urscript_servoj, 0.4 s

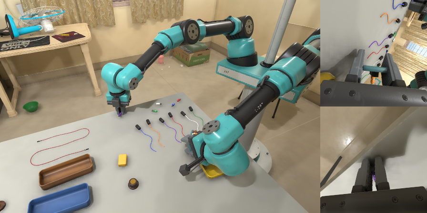R joints 1 76 35 -23 71 148, 847 -281 13, -3 -2 -100, -64 77 0, 10. L joints 0 76 36 38 80 -17, 800 81 40, -14 -84 -52, -4 -52 85, 33. Camera 1196 366 573, -54 -59 -60, -73 68 -1
servoj([0.0097, 1.3330, 0.6161, -0.3937, 1.2455, 2.5793]) # right
rq_move(229) # right
servoj([0.0048, 1.3350, 0.6289, 0.6717, 1.3998, -0.2893]) # left
rq_move(165) # left

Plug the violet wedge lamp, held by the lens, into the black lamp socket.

servoj([0.0061, 1.3238, 0.6197, -0.3931, 1.2520, 2.5715]) # right
rq_move(254) # right
servoj([0.0021, 1.3248, 0.6362, 0.6715, 1.3995, -0.2865]) # left
rq_move(254) # left
